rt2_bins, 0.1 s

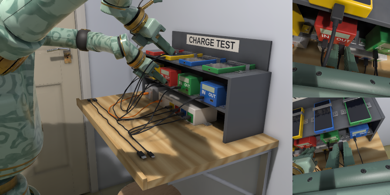R 524 -169 264, 76 -1 -64, -1 -100 0, 11. L 598 -3 127, 76 0 -65, 0 -100 0, 15. Base. Camera 101 -855 372, 43 85 -30, 89 -45 -1

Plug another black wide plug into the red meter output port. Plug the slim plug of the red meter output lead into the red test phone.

0 128 128 128 128 128 128 255 130 128 128 128 128 128 255 128 128 128
